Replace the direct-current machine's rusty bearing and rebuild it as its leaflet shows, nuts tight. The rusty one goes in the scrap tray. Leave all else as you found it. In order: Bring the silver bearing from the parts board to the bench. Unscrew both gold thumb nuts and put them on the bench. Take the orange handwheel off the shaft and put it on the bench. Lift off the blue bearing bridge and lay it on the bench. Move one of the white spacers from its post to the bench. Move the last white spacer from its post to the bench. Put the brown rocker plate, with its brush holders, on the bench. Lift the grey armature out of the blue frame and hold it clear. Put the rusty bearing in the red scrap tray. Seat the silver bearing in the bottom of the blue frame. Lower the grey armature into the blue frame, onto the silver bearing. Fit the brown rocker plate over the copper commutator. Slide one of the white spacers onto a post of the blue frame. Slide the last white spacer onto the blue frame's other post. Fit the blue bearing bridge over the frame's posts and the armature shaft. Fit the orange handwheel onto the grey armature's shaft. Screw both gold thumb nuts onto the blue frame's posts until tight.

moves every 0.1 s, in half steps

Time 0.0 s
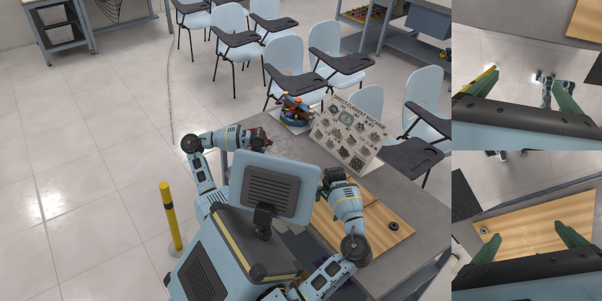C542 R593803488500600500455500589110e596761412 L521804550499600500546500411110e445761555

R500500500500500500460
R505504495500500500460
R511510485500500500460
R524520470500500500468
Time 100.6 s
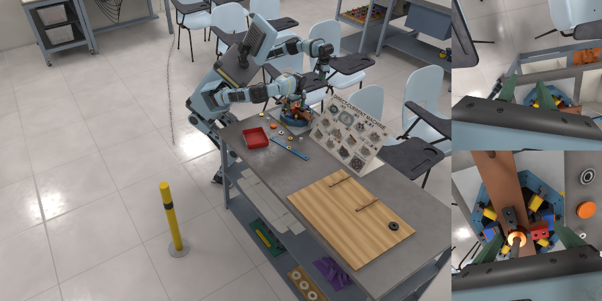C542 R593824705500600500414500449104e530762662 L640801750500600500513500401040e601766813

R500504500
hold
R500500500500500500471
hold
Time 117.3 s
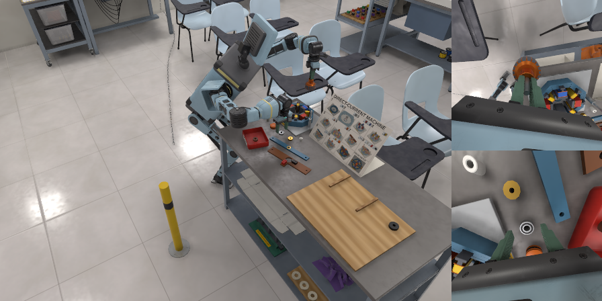C542 R568838670500600500414500449056e500781633 L627801761500600500513500401012e601766831

hold
R498508500
R498516500
R498520499
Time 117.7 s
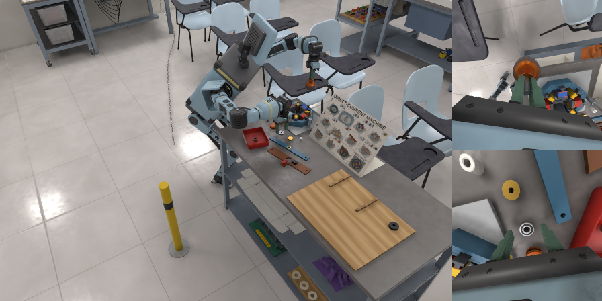C542 R568840670500600500414500449056e500782633 L627801761500600500513500401012e601766831

R498518499
R498512500
hold
hold
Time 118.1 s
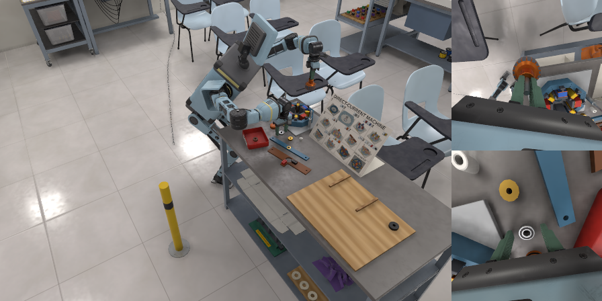C542 R568842670500600500414500449056e500783633 L627801761500600500513500401012e601766831

R498498500500500500465
hold
hold
hold
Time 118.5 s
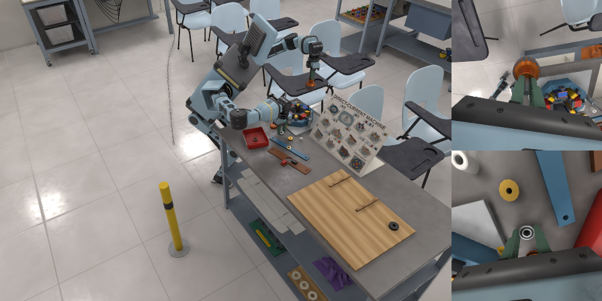C542 R568842670500600500414500449029e500783633 L627801761500600500513500401012e601766831

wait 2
R498498500
R498488500500500498490
R501472504
R510452514
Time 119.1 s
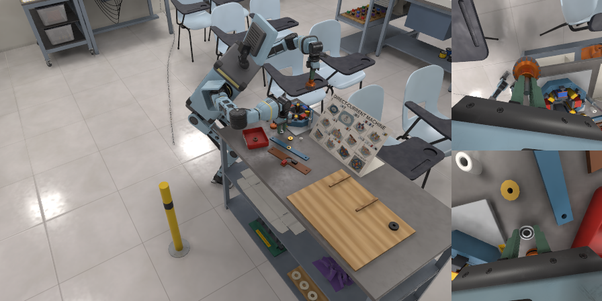C542 R568839670500600500414501449029e500782633 L627801761500600500513500401012e601766831

R521436528
R531428542e544458530
R540430554
R548446564498500500500
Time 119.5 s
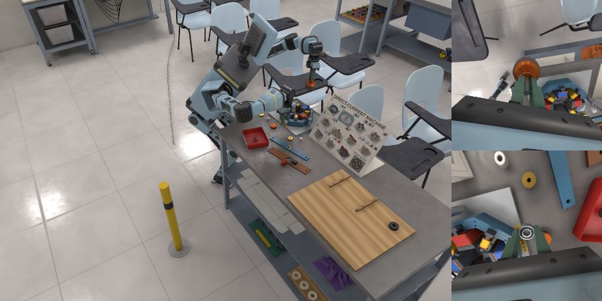C542 R575825679500600500414500449029e509774639 L627801761500600500513500401012e601766831

R555462573
R560476578500500500500
R559484576
R555488575
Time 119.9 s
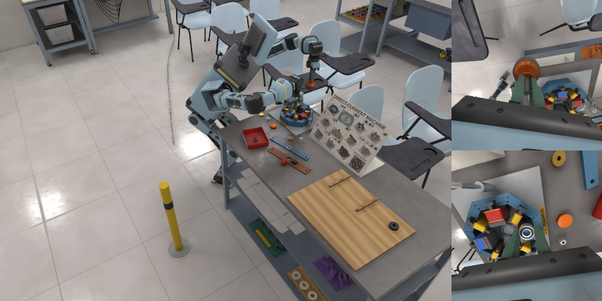C542 R588819695499600500414499449029e525770652 L627801761500600500513500401012e601766831

R549488568e552488562
R537500551e536492547
R524512531
R510522514
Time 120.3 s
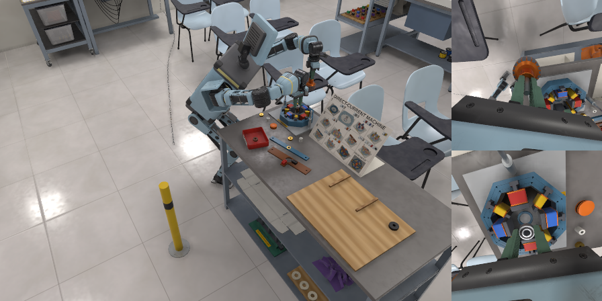C542 R597819707499600500414499449029e534769663 L627801761500600500513500401012e601766831

R501522504
R498514499
hold
hold
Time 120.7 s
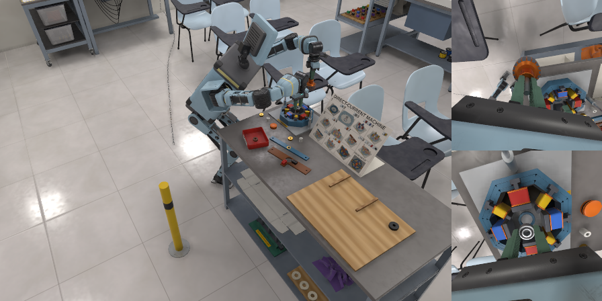C542 R597822707500600500414500449029e535771663 L627801761500600500513500401012e601766831

hold
R498508500
R498518500
R498524499
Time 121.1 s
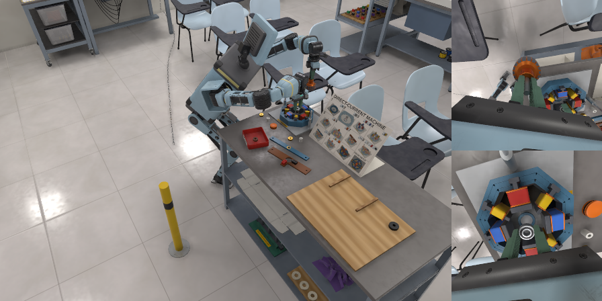C542 R597825707500600500414500449029e535772662 L627801761500600500513500401012e601766831

R498528499
R498534500
R498538500
R498540500
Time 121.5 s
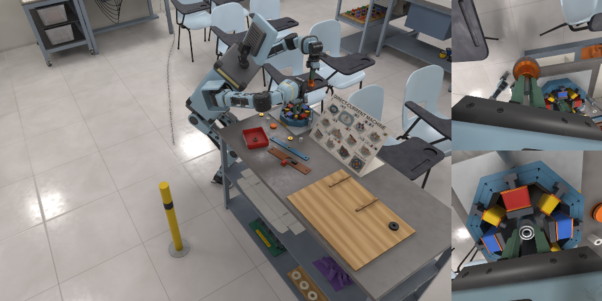C542 R597833707500600500414500449029e535776661 L627801761500600500513500401012e601766831

R498538500
R498528500
R500518500
hold
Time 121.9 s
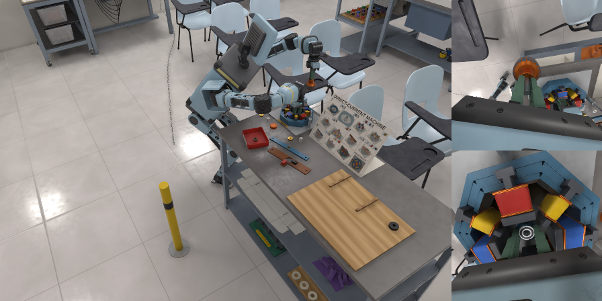C542 R597839707500600500414500449029e536779661 L627801761500600500513500401012e601766831

R498500500
hold
hold
R498502500500500500511
hold
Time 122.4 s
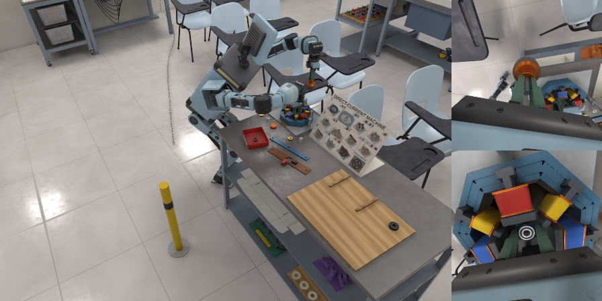C542 R597839707500600500414500449039e536779661 L627801761500600500513500401012e601766831

hold
R498500500
R498494500
R498482500
R498464500
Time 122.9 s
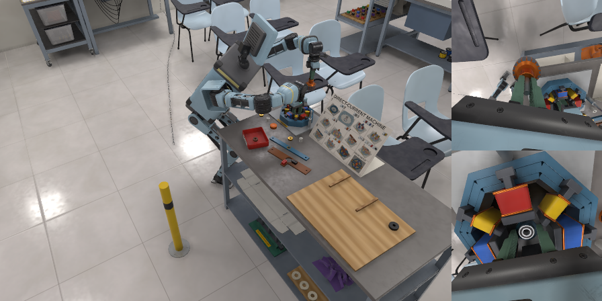C542 R597837707500600500414500449040e536779661 L627801761500600500513500401012e601766831

R498448500
R500442498 L495488495
R499440494 L490488486
R493452479500498500540 L479488466
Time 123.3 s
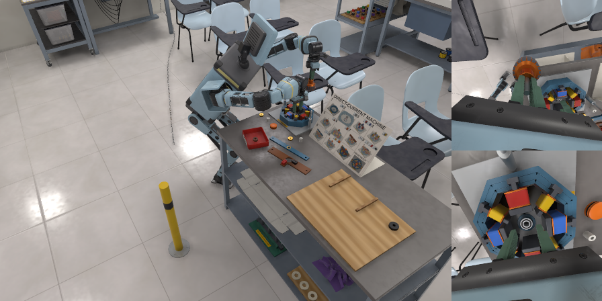C542 R597825707500600500414500449040e535773662 L626801760500600500513500401012e601766830

R485474454500498500540 L466486444
R477488429500496500540 L456484426e494486442
R473496412500494500540 L451484417e489482431
R471498404500494500534 L450484413e484482426
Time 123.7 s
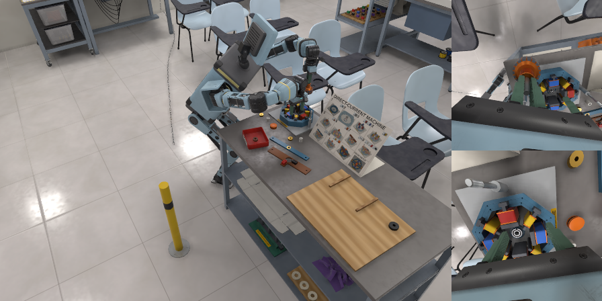C542 R593822692500600500416500446084e527772653 L617800744500600500513500401012e600764818

R470502402500494500500 L450484413e481486422
R470502400500494500500 L450486411e477488419
R470506402500494500500 L450488413e472492418
R472508402500494500500 L449492416500502500500e468494417
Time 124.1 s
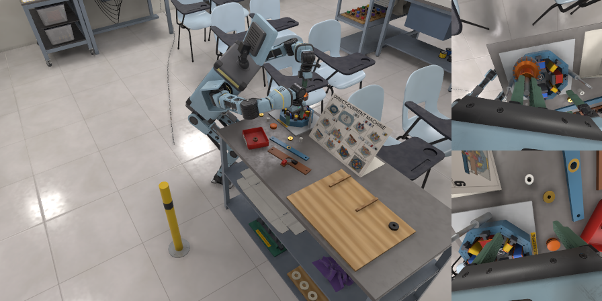C542 R587822673500600500418500442104e515775642 L608799727500600500513500401012e596762799

R470510402500494500500 L451498417e463496424
R470510402500496500500 L458508430e468502434
R470510402498496500500 L471518449e479510454
R473510404498494500500 L486522475e492512477
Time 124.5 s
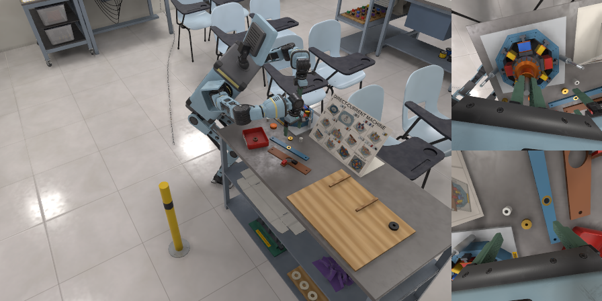C542 R581825651500600501421500439104e505778636 L598802710500600500512500401012e590763785

R473510406500494500500 L494520493e501510496
R471510404500494500500 L498512500e502506501
R471510404498494500500 L499500502e500500502
R473510404498494499500 Le499496502
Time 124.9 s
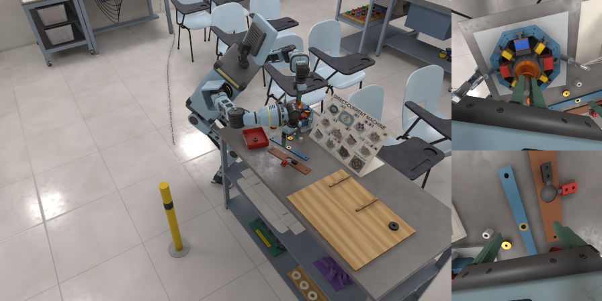C542 R574828627499600500424500435104e498781632 L597808708500600500513500401012e590766784

R473512404500494498500
R476512415500496500500
R479512431498496500500
R485516456
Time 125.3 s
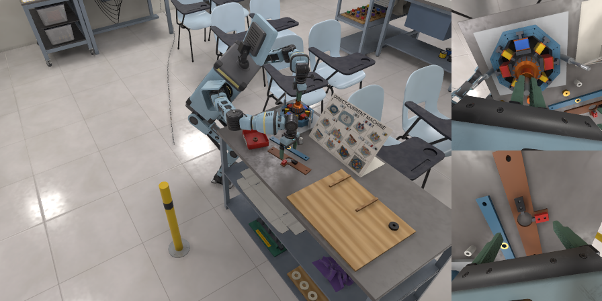C542 R569831608500600500427500432104e496784631 L597808708500600500513500401012e590766784

R493522481
R499518496500500500500
R498508500
hold
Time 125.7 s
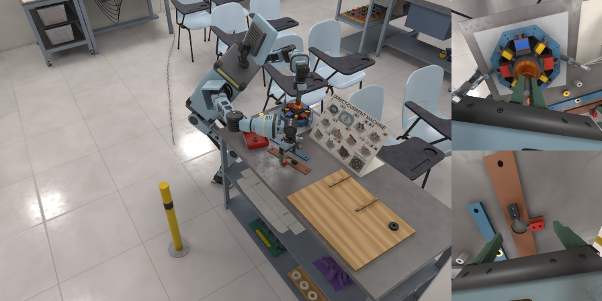C542 R568834605500600500427500432104e495785631 L597808708500600500513500401012e590766784

hold
hold
hold
L500502500
L500516500
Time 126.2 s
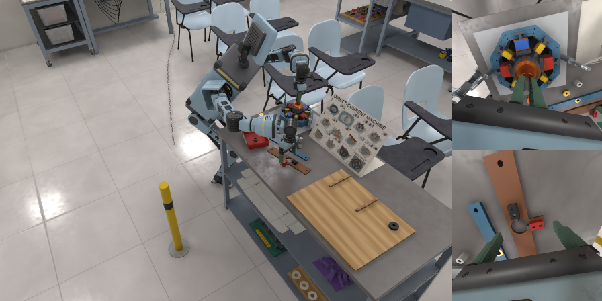C542 R568834605500600500427500432104e495785631 L597808708500600500513500401012e591766784

L500524500
L498524500e505508503
L498520500e505510503
L498512500e502506501
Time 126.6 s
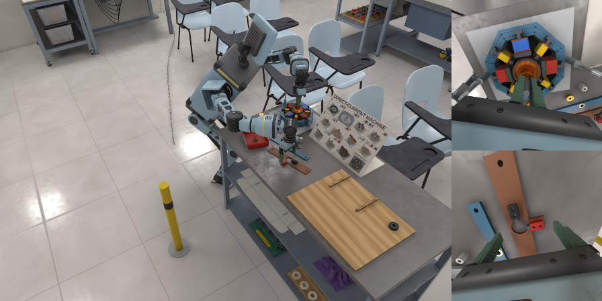C542 R568834605500600500427500432104e495785631 L597816708500600500513500401012e592770785

L498502500e500500500
Le500500500
hold
R500500500
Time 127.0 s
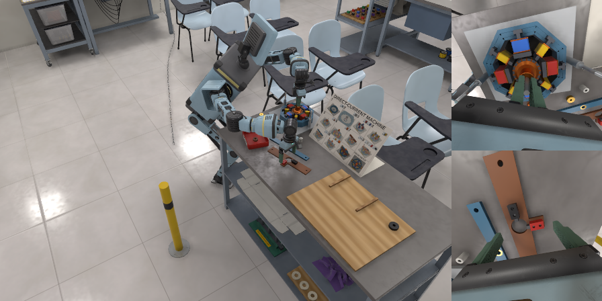C542 R568834605500600500427500432104e495785631 L597817708500600500513500401012e593770785

L498502500500500500513
R500508500
R500518502 L500500502
R500532502e496504499 L500490502e496488501
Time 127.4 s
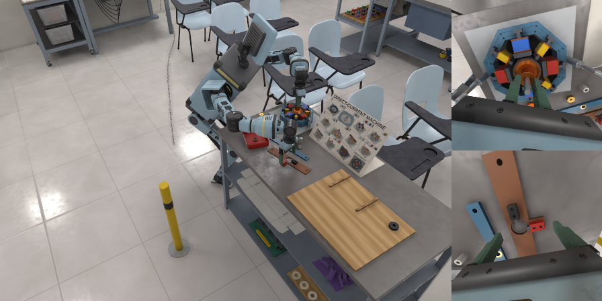C542 R568836606500600500427500432104e495786631 L597817708500600500513500401025e593770785

R500538500 L500474500
R500530500 L500456500
R500522500 L499448502
R500512500 L492452518
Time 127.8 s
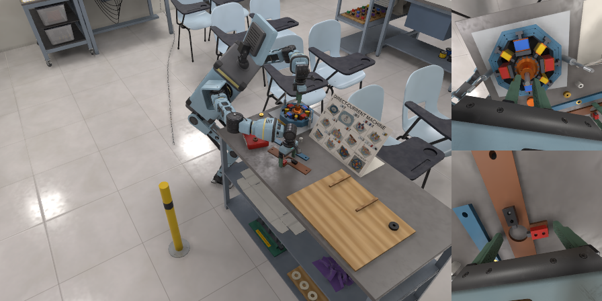C542 R568843605500600500427500432104e495788630 L597808708500600500513500401025e591766784

R500504500500500500472 L487464538
L480478564
R500496502 L473492587e530482590
R500486502 L469498600e528484598
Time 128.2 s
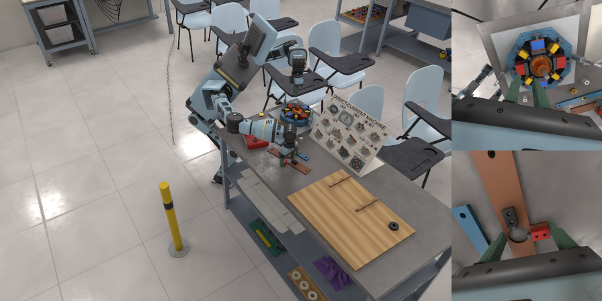C542 R568844606500600500427500432085e495788630 L593803721501600500513500401025e595762798

R500470502 L467496603e522490600
R501446506 L465496603
R504428516 L465496603
R510432543500502500500 L467498603
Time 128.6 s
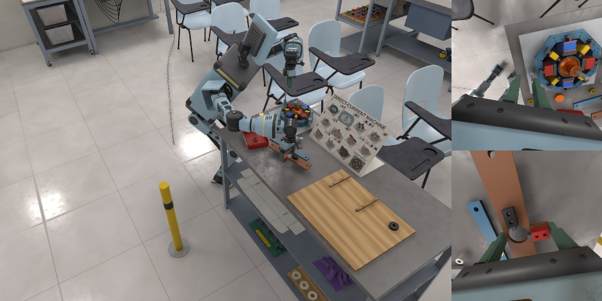C542 R568833607500600500427500432085e495784631 L585802744501600500513500401025e599760819

R517448570500504500500 L467498603
R521460586500506500500 L467498604
R524464593500506500500 L467498604e488506597
R523468597500506500500 L467498603e480504595
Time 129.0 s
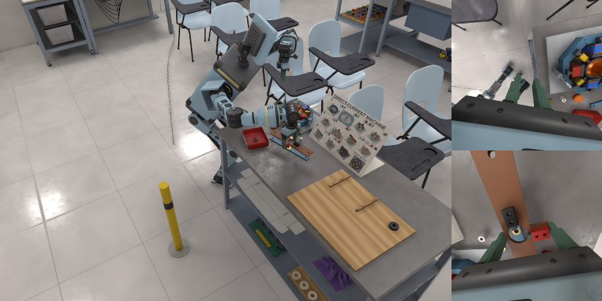C542 R573824625500600500424500435085e497780632 L578802767501600499513499401025e598762840

R525468597500506500500 L467498601e479514591
R523468597502506500500 L468498596e485532582
R526468599502506500500 L472498587e484534572
R525468597500506500500 L480498564
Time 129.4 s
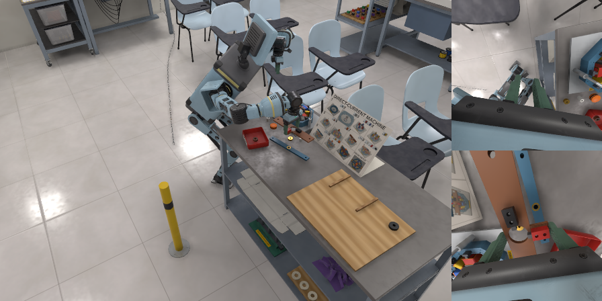C542 R578817647500600500421500439085e503775636 L571801787501600499513499401025e594767859

R523468595500506500500e540468529 L488498538
R523468595500506500500 L494500518
R525468595500506500500
R525468597502506500500
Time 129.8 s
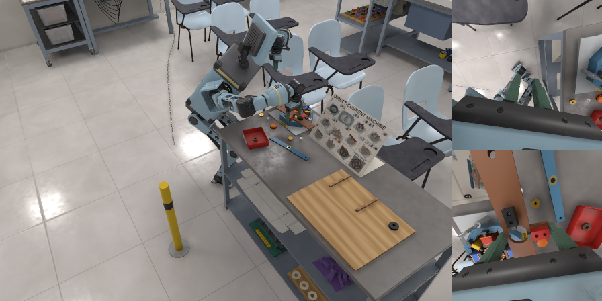C542 R583811665500600499419500442085e513769643 L570801793500600500513500401025e592768863

R525470597502506500500
R525470597500504500500
R523470597500504500500
R522474591500506500500
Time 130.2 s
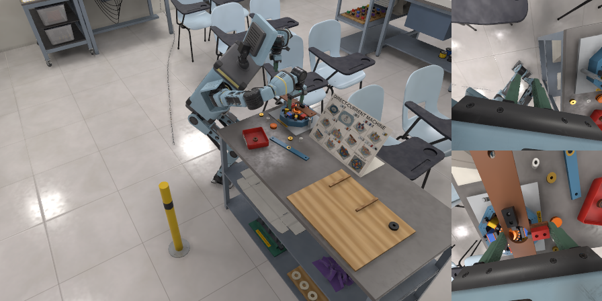C542 R589803690500600500416499446085e523764654 L570801793500600500513500401025e592768863

R521478586500506500500e538478555
R517492564e524482541
R512508540501502498500e515496521
R504520518
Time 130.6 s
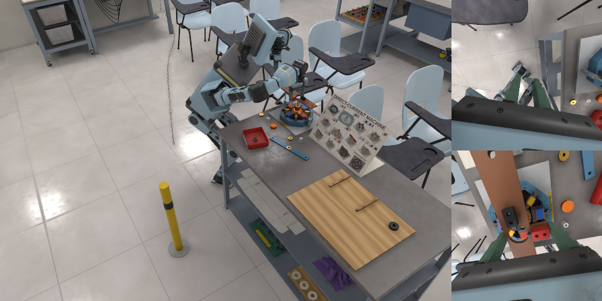C542 R593801704500600500414500449085e530761663 L570801793500600500513500401025e592768863

R501524504500500500500
R500514500
hold
hold
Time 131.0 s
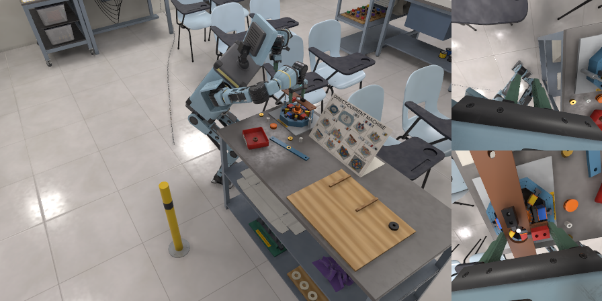C542 R593805705500600500414500449085e530762663 L570801793500600500513500401025e592768863

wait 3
R500500500
R502500500 L502500501
hold
hold
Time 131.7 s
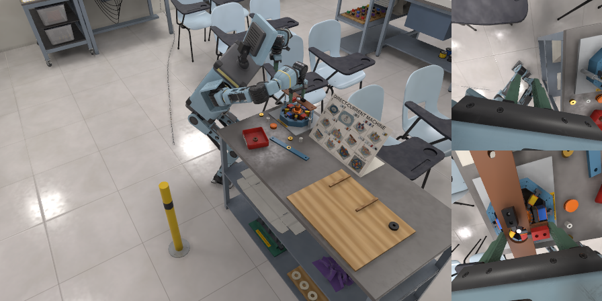C542 R593805705500600500414500449085e530762663 L570801793500600500513500401025e592768864

hold
R500510500
R500522502
R500532500
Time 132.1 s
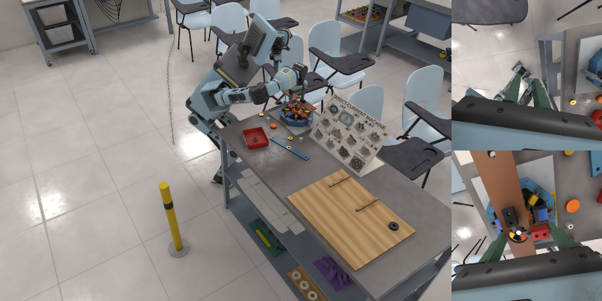C542 R593808705500600500414500449085e531764662 L570801793500600500513500401025e592768864

R500534500
R500530500
R500522500
R500512500
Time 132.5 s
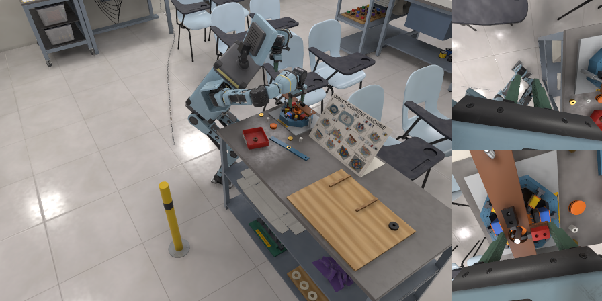C542 R593814705500600500414500449085e531767661 L570801793500600500513500401025e592768864

hold
hold
hold
R500508500
R500520500
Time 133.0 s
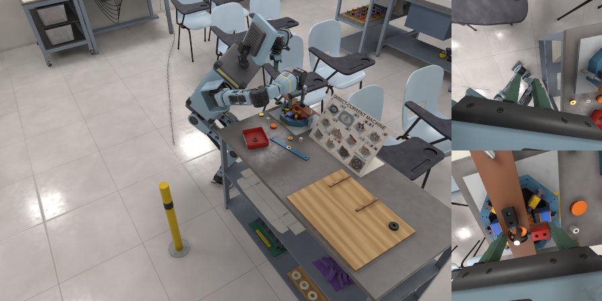C542 R593816705500600500414500449085e531767660 L570801793500600500513500401025e592768864

R500534500
R500540500
R500532500
R500520500
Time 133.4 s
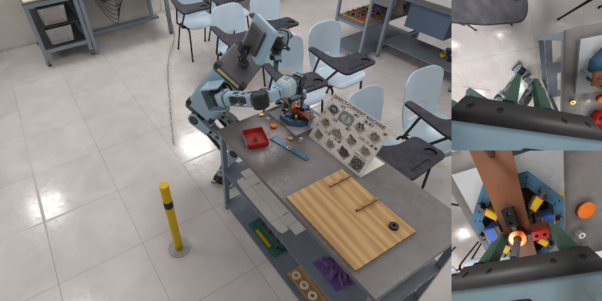C542 R593824705500600500414500449085e532771659 L570801793500600500513500401025e592768864

R500508500
hold
hold
R500504500500500500514
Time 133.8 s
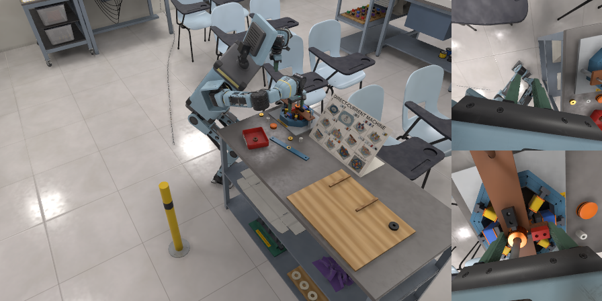C542 R593824705500600500414500449085e532771659 L570801793500600500513500401025e592768864

hold
hold
hold
R500494500
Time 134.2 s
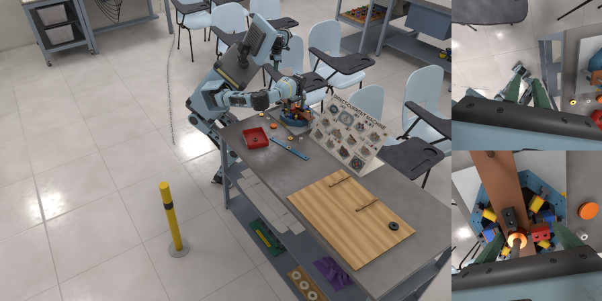C542 R593825705500600500414500449099e532772659 L570801793500600500513500401025e592768864

R500482500
R500466500
R500450500
R498442500
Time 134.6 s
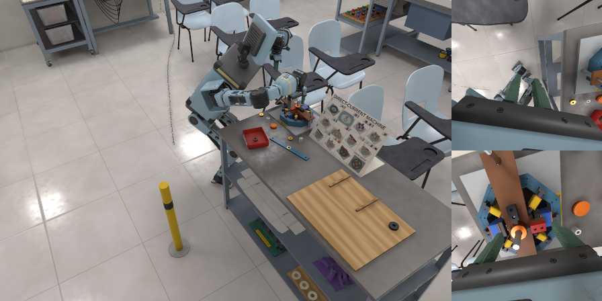C542 R593816705500600500414500449099e531769660 L570801793500600500513500401025e592768864

R500440500
R496442501
R490448500
R471466499498500500460e480474494
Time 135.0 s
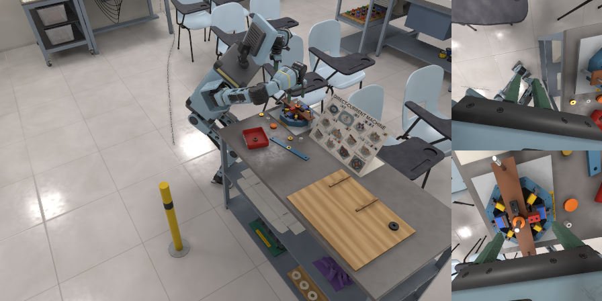C542 R592804705500600500414500449099e530763662 L570801793500600500513500401025e592768864

R446488497500500500460
R423512498500500500460
R413532496500500500460 L500500498
R413548496500500502471
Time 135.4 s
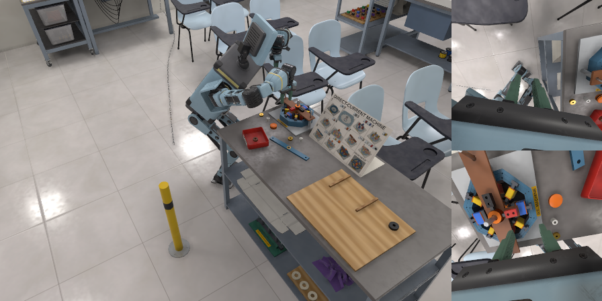C542 R575808704501600500414501449043e521762653 L570801793500600500513500401025e592769863

R417560495
R419566497
R421568496
R429568496e468526469
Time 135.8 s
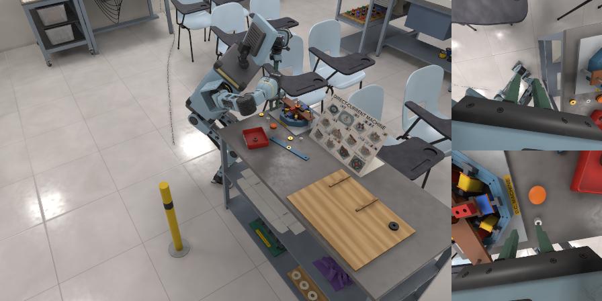C542 R557823704500600500414500449036e512768643 L570801793500600500513500401025e592769863

R444566497e474520475
R463556499
R482544500
R496526501
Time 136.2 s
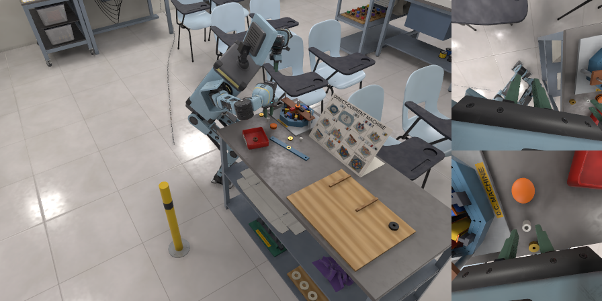C542 R550833704500600500414500449036e508772639 L570801793500600500513500401025e592768863

hold
hold
hold
R500506500
R499516502
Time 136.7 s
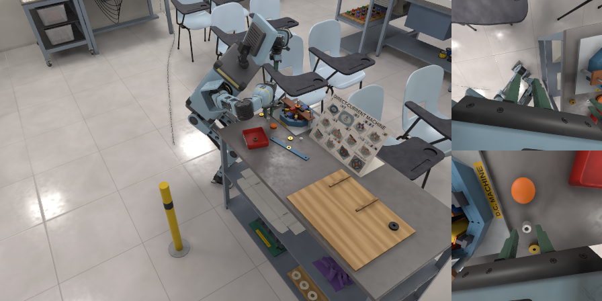C542 R550835704500600500414500449036e509773639 L570801793500600500513500401025e592768863

R499526502
R500532500
R500528500
R500518500
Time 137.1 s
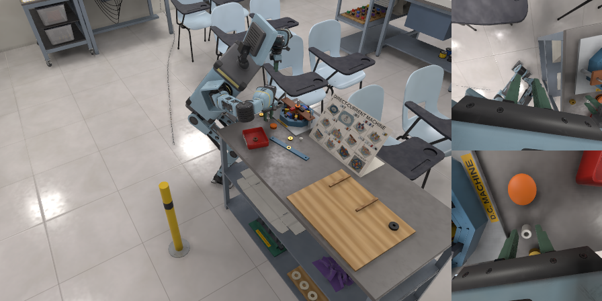C542 R550841704500600500414500449036e510776639 L570801793500600500513500401025e592768863

hold
R500502500
R500500500500500500473
hold
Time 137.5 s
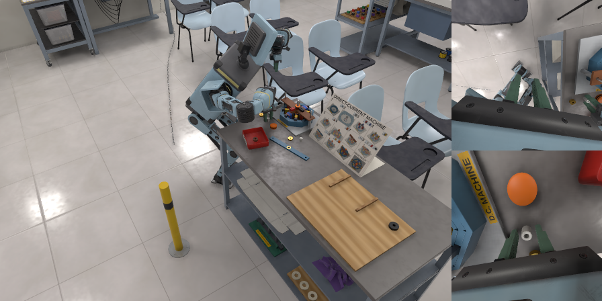C542 R550842704500600500414500449033e510777639 L570801793500600500513500401025e592768863

hold
hold
R500498500
R500488502
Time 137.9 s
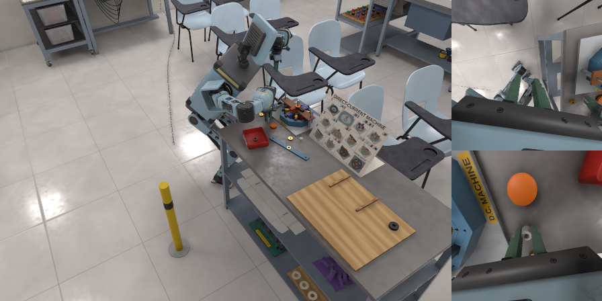C542 R550842704500600500414500449019e510777639 L570801793500600500513500401025e592768863

R505472505
R519452518
R535436533
R548428546e542452546
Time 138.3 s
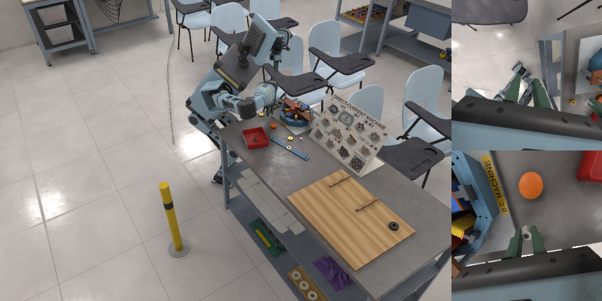C542 R554832708500600500414500449019e514772643 L570801793500600500513500401025e592768863

R554426553
R554424555
R554426555
R556428554
